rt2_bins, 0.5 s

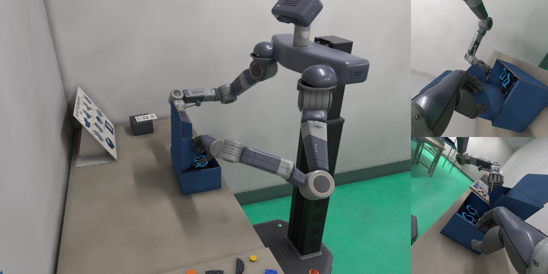R 456 -178 90, 1 36 -93, 1 93 36, 31, tips 15 23 125, 21 70 125, 4 70 125, -12 71 122, -27 72 109. L 461 72 153, 45 -48 -75, 26 88 -40, 32, tips 15 -24 124, 21 -71 125, 4 -70 125, -12 -69 121, -27 -73 109. Base. Camera 748 1167 816, -24 -86 -46, -96 28 -2

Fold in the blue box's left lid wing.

0 128 128 128 128 128 128 179 128 128 128 128 128 128 128 128 128 128 128 128 128 128 128 168 88 119 126 70 128 171 128 128 128 128 128 128 128 128 128 128 128 128 128 128 128 128 128 128
